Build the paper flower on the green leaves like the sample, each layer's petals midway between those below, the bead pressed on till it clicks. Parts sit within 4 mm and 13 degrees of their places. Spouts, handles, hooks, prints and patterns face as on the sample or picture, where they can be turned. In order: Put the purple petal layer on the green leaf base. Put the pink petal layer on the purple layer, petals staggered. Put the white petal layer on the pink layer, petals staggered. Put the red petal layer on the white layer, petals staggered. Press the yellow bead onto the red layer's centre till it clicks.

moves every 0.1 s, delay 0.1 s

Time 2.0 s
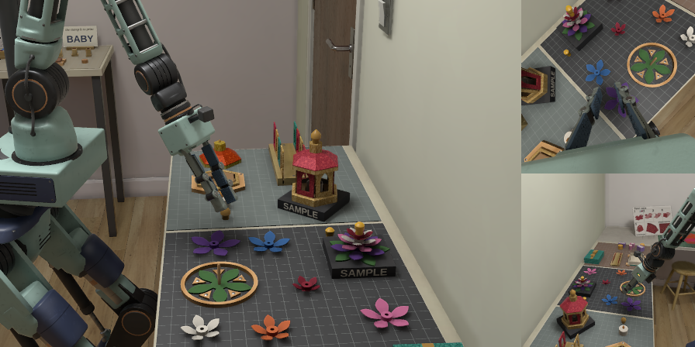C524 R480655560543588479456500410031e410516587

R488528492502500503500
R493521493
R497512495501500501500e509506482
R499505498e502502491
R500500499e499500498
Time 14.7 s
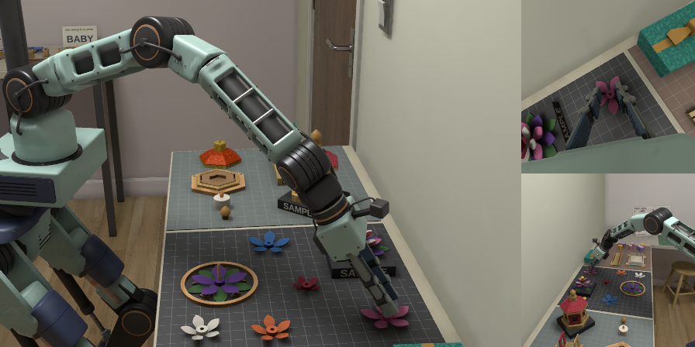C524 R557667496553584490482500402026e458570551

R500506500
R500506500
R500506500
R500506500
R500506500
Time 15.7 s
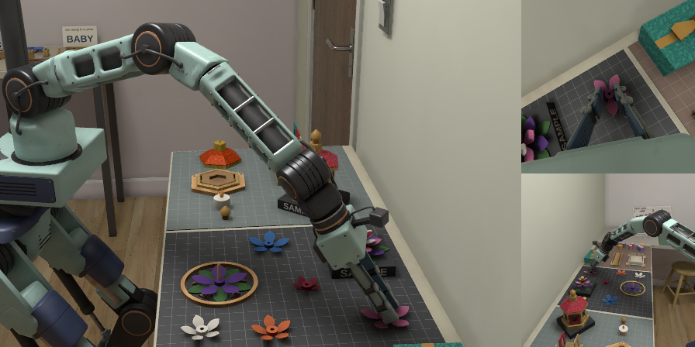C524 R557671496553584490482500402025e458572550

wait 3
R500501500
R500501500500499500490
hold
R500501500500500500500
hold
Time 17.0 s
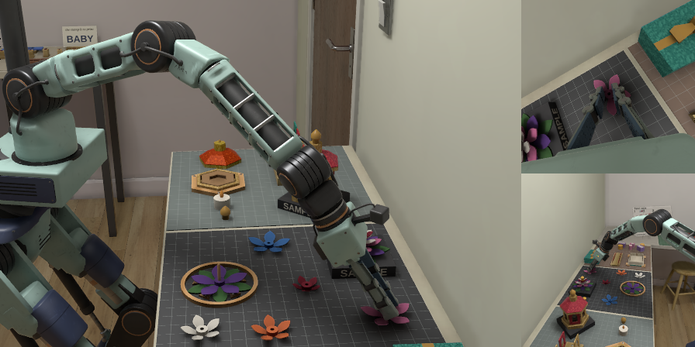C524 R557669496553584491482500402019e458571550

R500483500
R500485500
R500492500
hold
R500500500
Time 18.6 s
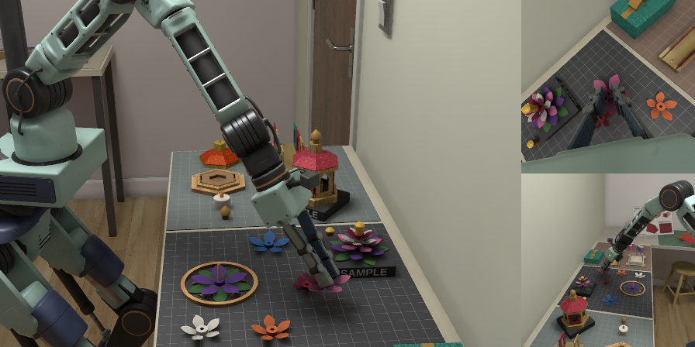C524 R525659507549584475454500411019e442539564

R452497518500512501500
R452497518500512501500
R452497517501513501500
R452497517501514501500
R453497518501513501500e480483517
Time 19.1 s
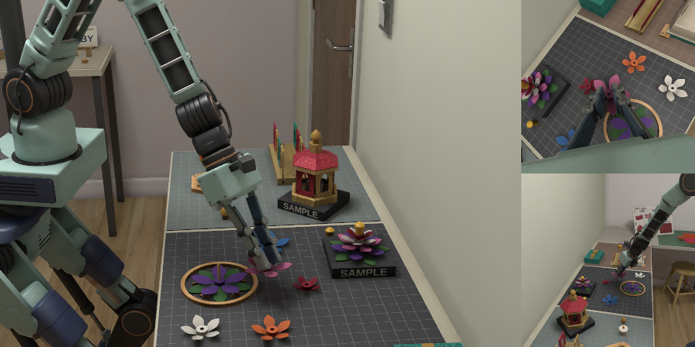C524 R501657515542584466436500423019e430529568

R460499515500511501500e483487514
R468501512500508501500e487491510
R476503508501505500500e490495504
R484503506e492497498
R491503503e495499497
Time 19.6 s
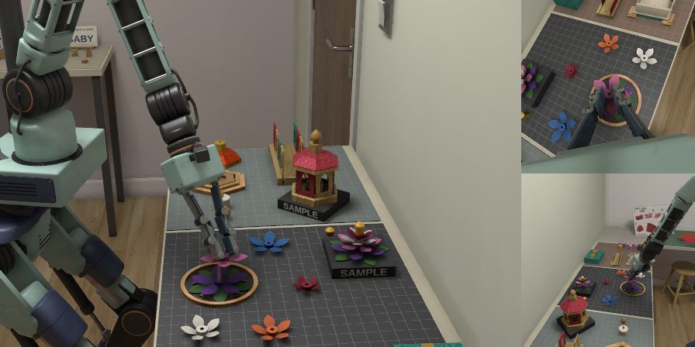C524 R483656521536584460426501433019e420522573

R497501501500500501500e499500498
hold
hold
hold
hold
R500502500
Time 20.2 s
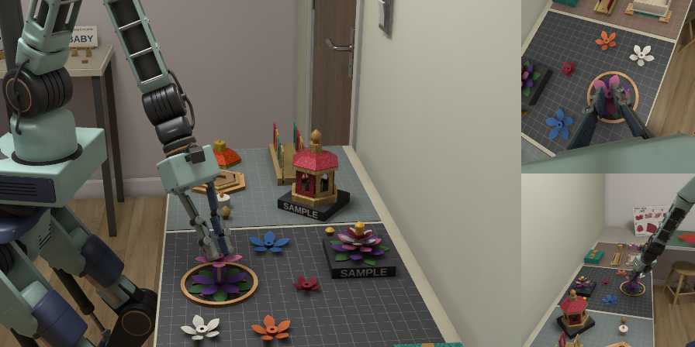C524 R482657522536585460425500433019e419522572

R500504500
R500505500
R500505500
R500506501
R500506500
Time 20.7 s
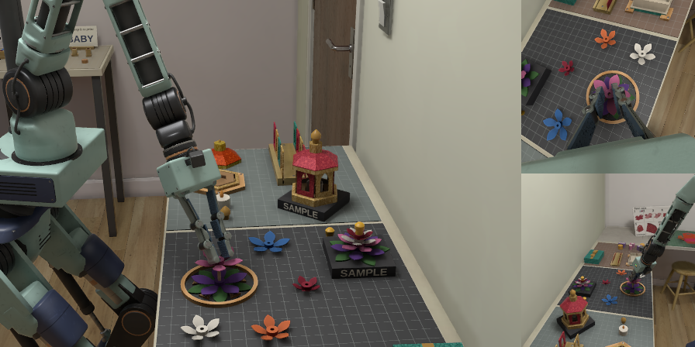C524 R482659522536585460425500433019e420523570

R500506500
R500505500
R500505500
R500506500
R500506500
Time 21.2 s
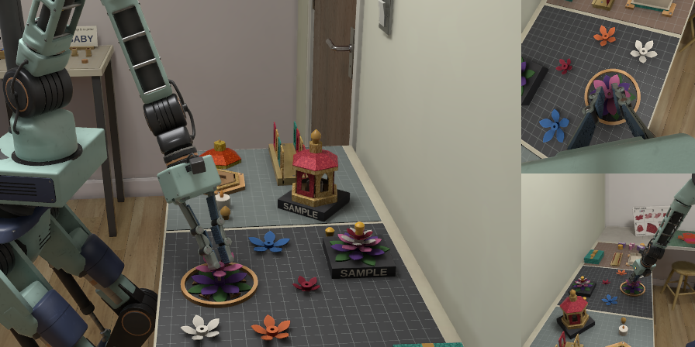C524 R482662522536584460425500433019e421524567

R500506500
R500505500
R500506500
R500506500
R500506500
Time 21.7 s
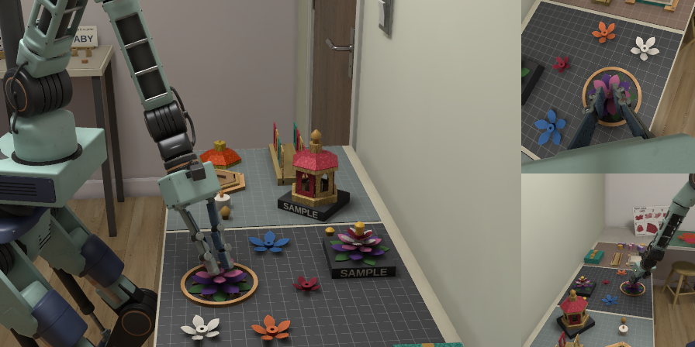C524 R482666522536585460425500433019e423527563

R500505500
R500506500
R500506500
R500505500
R500500500
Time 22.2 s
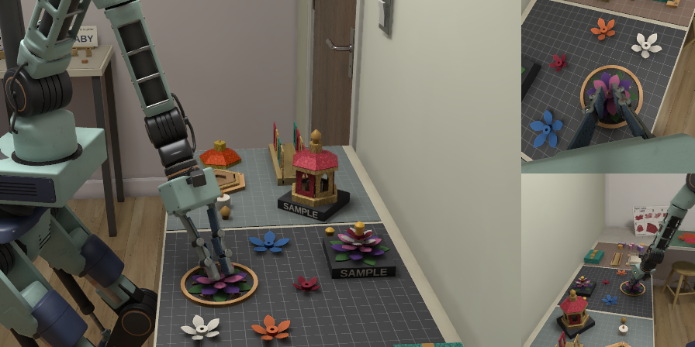C524 R482668522536584460425500433019e424528561

hold
R500500500
hold
hold
hold
R500500500500500500510
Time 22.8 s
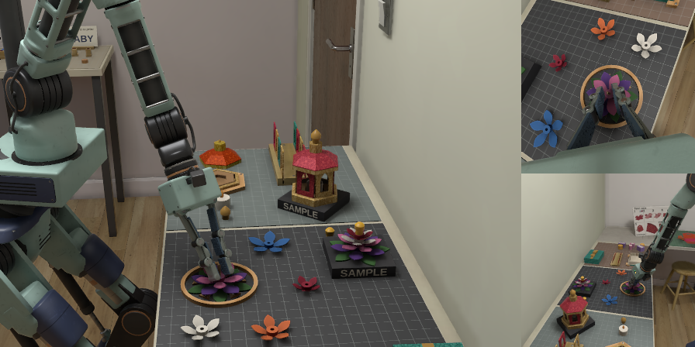C524 R482668522536584460426500433019e424528561

R500500501500500500505
hold
R500501500
R500499500
R500492499
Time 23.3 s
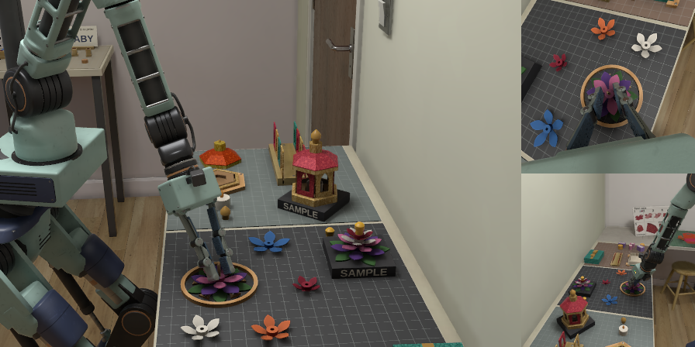C524 R482668522536584460426500433024e424528561

R500484497500500500508
R499481492500499500500
R498484483500497500500
R496492470501493501500
R493500459502489502500
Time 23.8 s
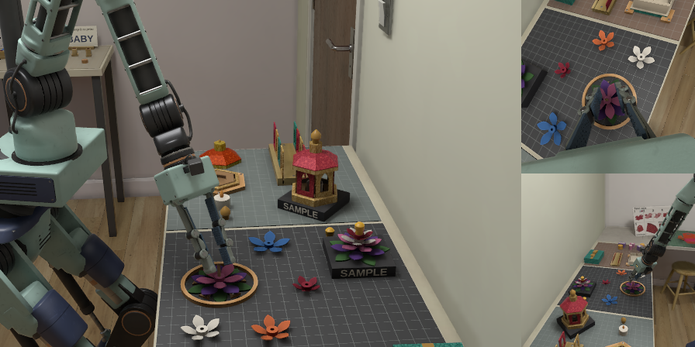C524 R481660514537585462429500429032e418524563

R492505451502487502500
R492505448502487501500
R493506455501489501500
R494507464501492500500e489514472
R497509475e497513480
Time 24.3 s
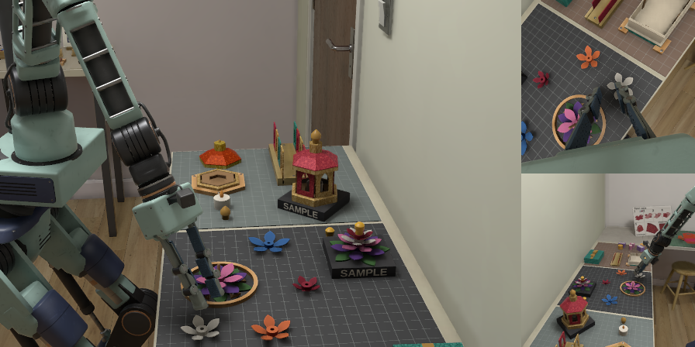C524 R478663492540587473444500417032e410530545

R499510481e499512484
R499508490499499500500e498508490
R500502498e498502497
Re499500499
hold
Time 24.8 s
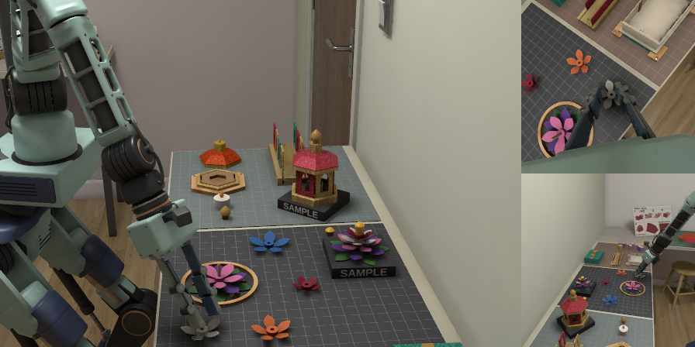C524 R477666486542587474446500416032e409535538

R500500500500500500493
R499502499
R498504498
R499505499500501500500
R500505500
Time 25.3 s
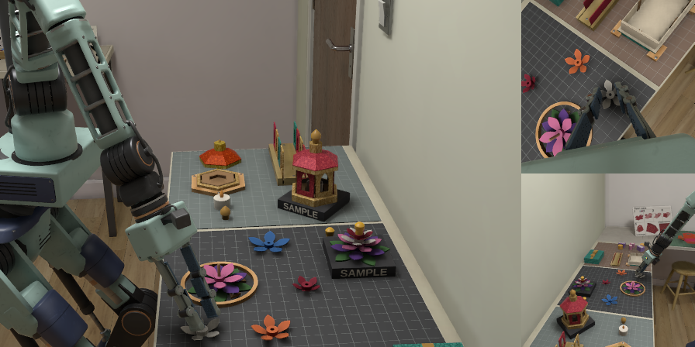C524 R477667485541587474446500416032e409535537

R500506500
R500506500
R500506500
R500506500
R500506500
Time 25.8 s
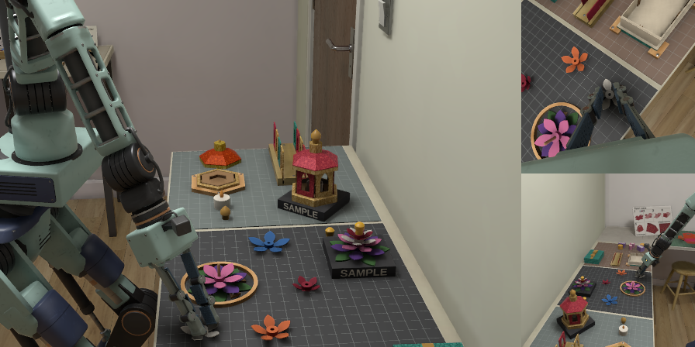C524 R477670485541587473446500416025e408538534

R500500500
hold
hold
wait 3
R500501501
R500501501500500500490
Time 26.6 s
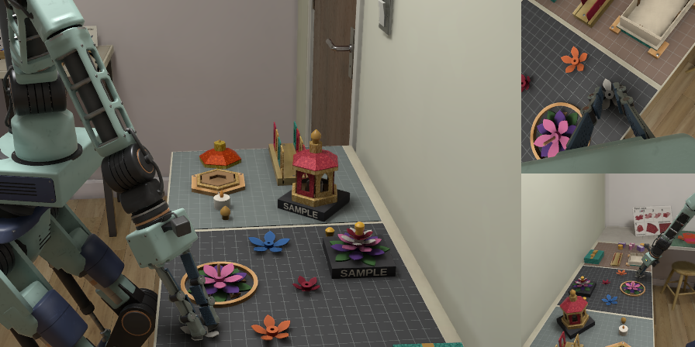C524 R477670485541587473446500416025e408537534

R500501500500500500491
hold
hold
R500500500
R500497500500500500495
R500493500
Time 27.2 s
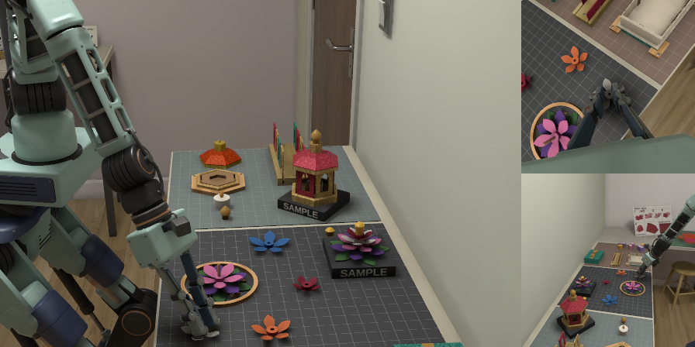C524 R477671485541587473446500416019e408538534

R500487500
R500484500
R500483500
R500485500
R500492500
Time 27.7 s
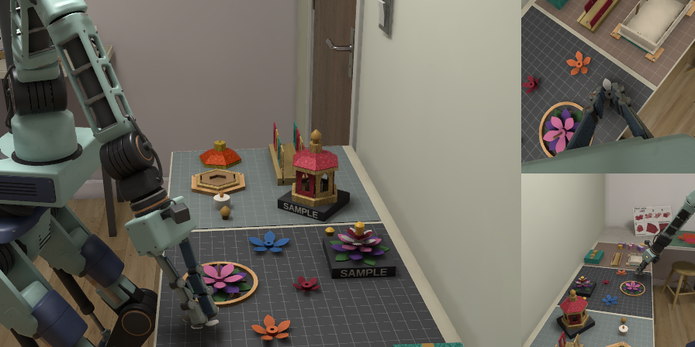C524 R477664485541587473446500416019e409533540

R500497500
hold
R500500500
R500500501
R501499507500502500500
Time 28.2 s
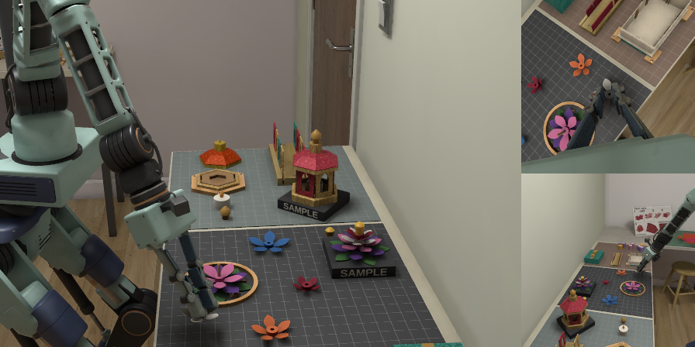C524 R477662485541587473446500416019e410532542

R503497516500504500500
R506494530500507500500
R507493540500510501500
R507492543500511501500
R507492543500511500500
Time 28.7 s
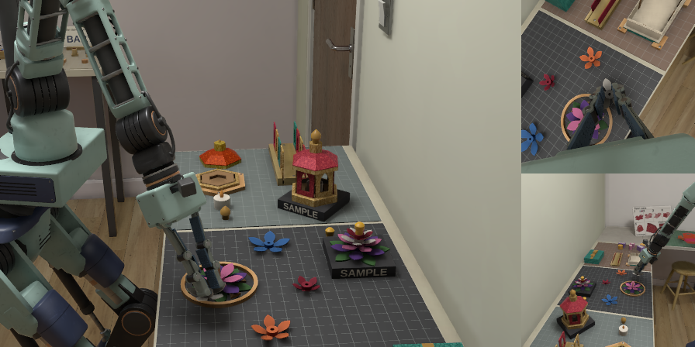C524 R479658502537587468434500425019e415525557

R506493539500510500500
R506495535500508500500e518494543
R506497530500506500500e512496533
R504501524500504501500e505498517
R504503517e500499505
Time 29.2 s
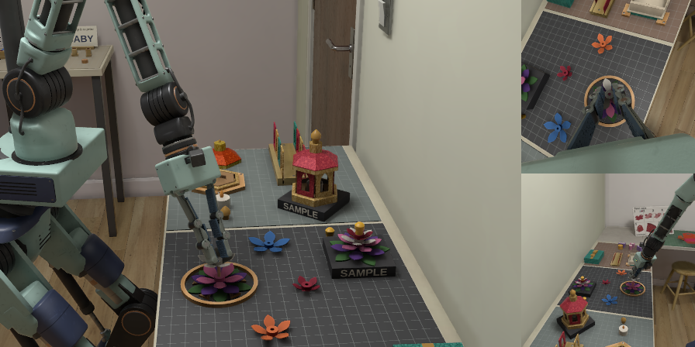C524 R482656518533587463425500434019e421522574

Re499500500
R500501502
hold
hold
hold
R499503500
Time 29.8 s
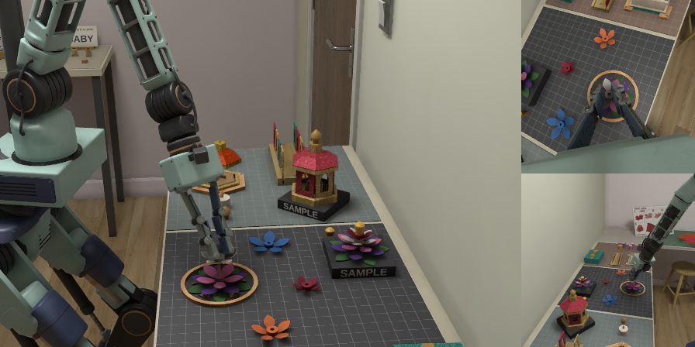C524 R482657522532587463424500435019e421522575

R499505500
R500506500
R500505500
R500506500
R500506500
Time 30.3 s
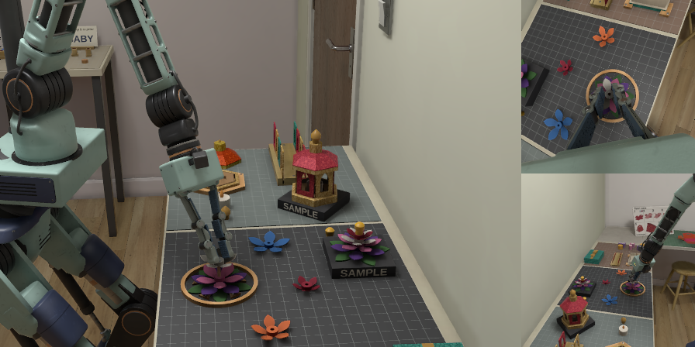C524 R482659522532587463424500435019e421523572

R500506500
R500505500
R500505500
R500505500
R500506500
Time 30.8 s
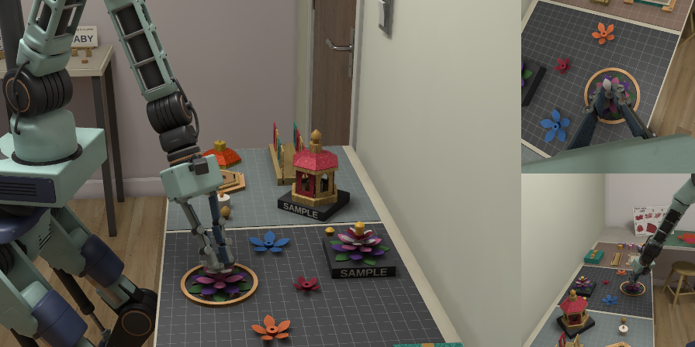C524 R482662522532587463424500435019e422524568

R500506500
R500506500
R500505500
R500506500
R500506500
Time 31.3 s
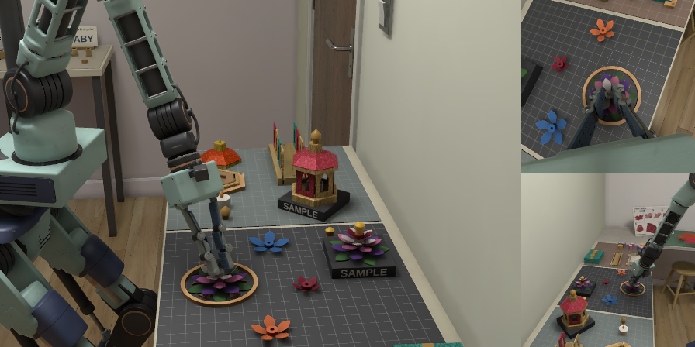C524 R482665522532587463424500435019e423526564

R500500500
hold
R500500500
hold
hold
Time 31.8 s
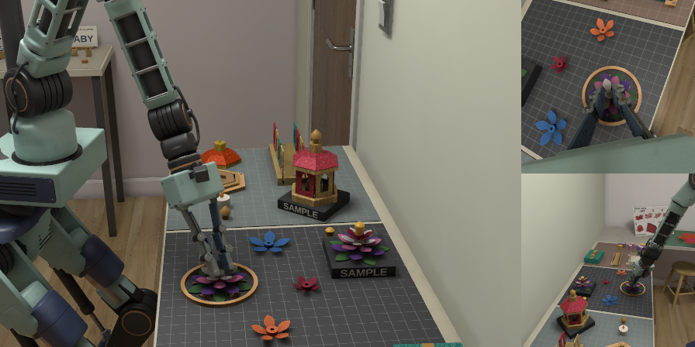C524 R482665522532587463424500435019e423526564

hold
R500500500500500500510
R500500500500500500505
hold
hold
R500499500
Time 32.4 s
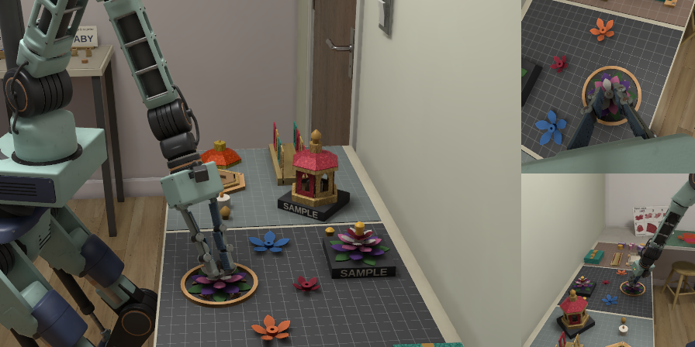C524 R482665522532587463424500435024e423526564

R501493500
R503487500500500500508
R508486499500501500500
R516490498500503500500
R527496497500505500500
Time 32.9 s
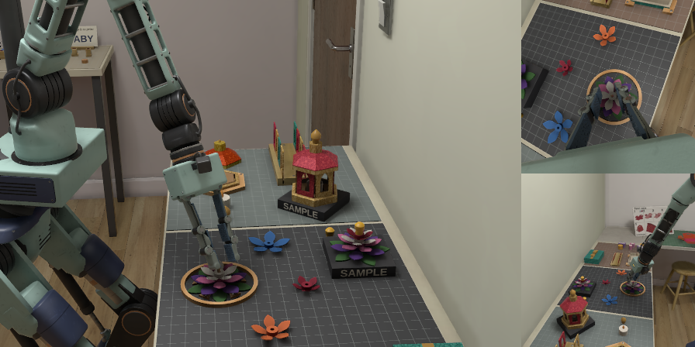C524 R484660521532587463424500435032e423524570

R536501496499506499500
R542504495499507500500
R545504496500508500500
R546504496500508499500
R545504495499508499500
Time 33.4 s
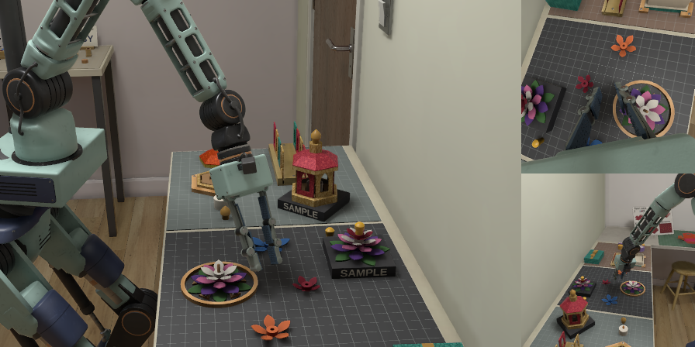C524 R508662520526587458415500447032e437533568

R540506496499506499500
R531508497500504499500
R521509498
R514509498
R508506499
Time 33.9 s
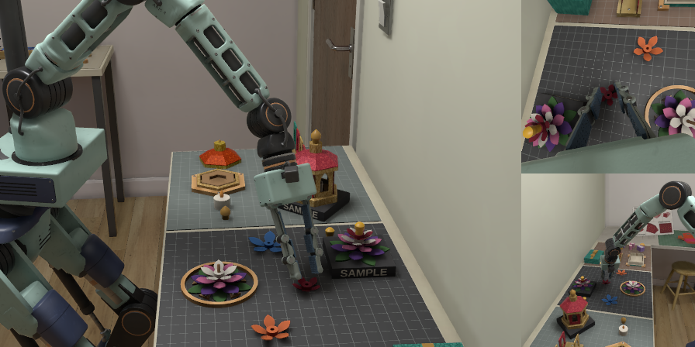C524 R522665519523587456412500453032e445542565

hold
hold
hold
R500500500500500500493
R499502500
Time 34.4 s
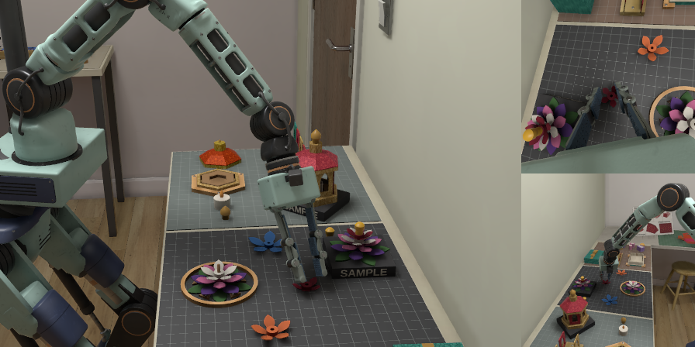C524 R524666519524587456412501453032e447544565

R498504500
R498506500
R499506500
R499506500
R500505500
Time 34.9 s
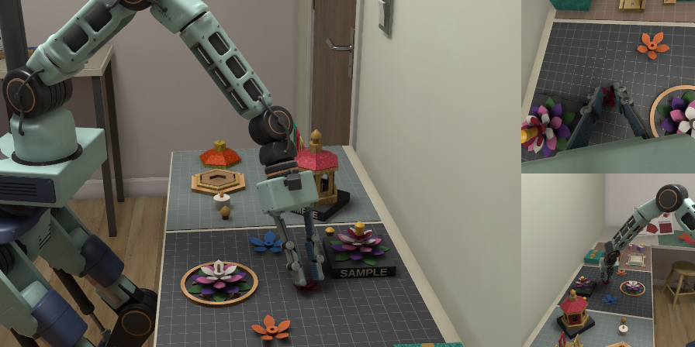C524 R523669519524587456412501453025e448545565

R500505501
R501506501
R500506500
R500505499
R500500500
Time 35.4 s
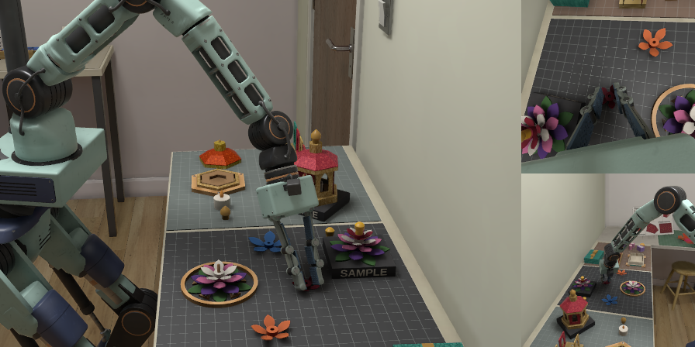C524 R523671519524586456412501453025e449546566

hold
hold
hold
hold
hold
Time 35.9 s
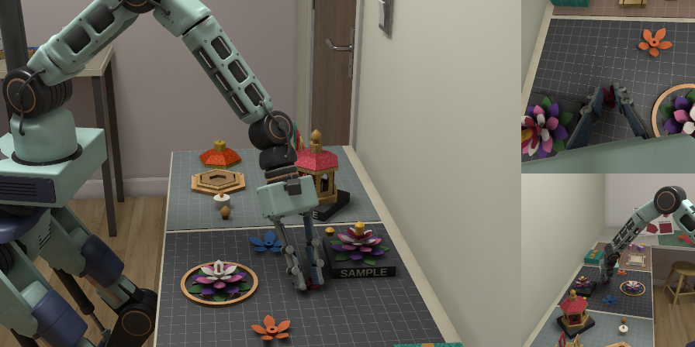C524 R523671519524587456412501453025e449546566

R500500499500501500491
hold
hold
hold
R500499500
R500496500500500500497
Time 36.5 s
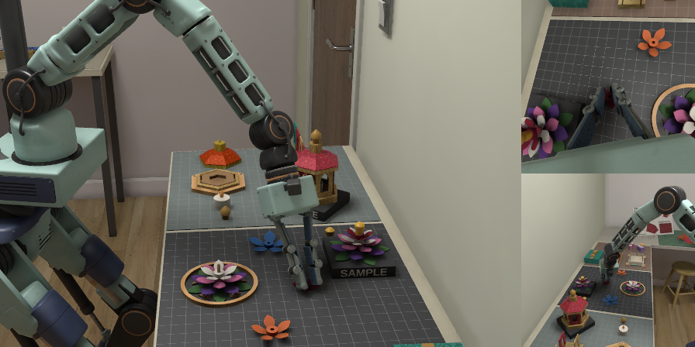C524 R523671519524587456411501453018e449546566

R500491500
R500486500
R500483500
R500484500
R500487500
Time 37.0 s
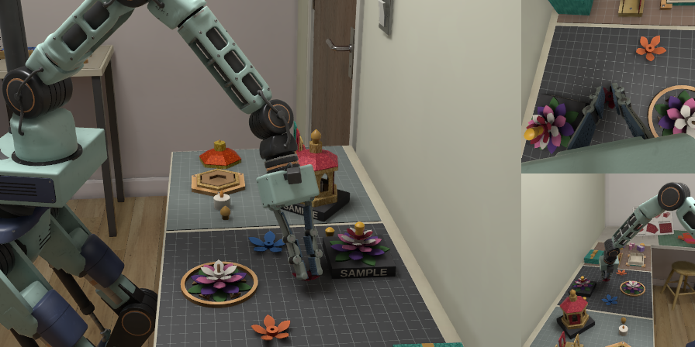C524 R523664519524586456412501453018e446542565

R500493500
hold
hold
hold
R492499501500498500500
R481497502500496500500
